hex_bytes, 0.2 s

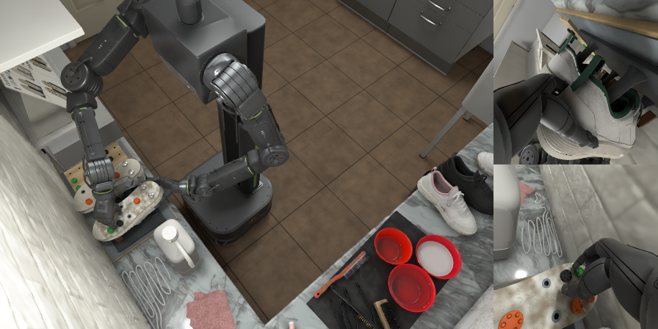R -420 1082 399, 5 100 8, -15 9 -98, 19, tips 13 17 105, 13 61 106, 5 36 58, -9 34 51, -18 34 46. L -346 1145 511, -76 -7 -65, 65 -1 -76, 68, tips 13 7 104, 17 -71 106, 4 -76 106, -10 -77 103, -23 -76 91. Base. Camera 1271, 0 87 49, 100 0 0

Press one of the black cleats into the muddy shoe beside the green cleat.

7FE7A7831800800800C5C8008008008008008008008088108008008008097F380C80080080080080080058F800800800800800800800800800800800800800800800800800800
